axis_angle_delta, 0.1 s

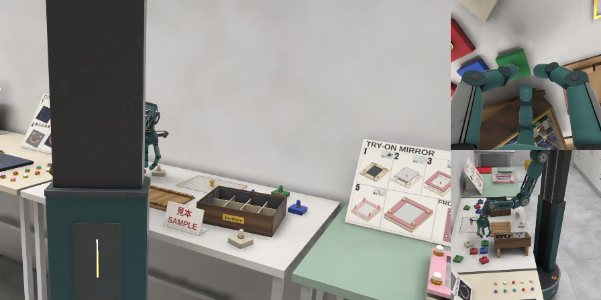R 525 -71 71, -1 -1 -100, -99 -10 1, 25, tips 0 -21 153, 18 10 152, -18 10 152. Base. Camera -1128 -170 538, 97 -13 -23, -12 -99 6

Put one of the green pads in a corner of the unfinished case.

position: 0.9 1.8 -0.8; rotation: 0.60 -0.80 0.00 0.5; gripper: 2.5; thumb: 0.0 -0.1 -0.1; index: 0.0 0.0 0.0; middle: 0.0 0.0 0.0
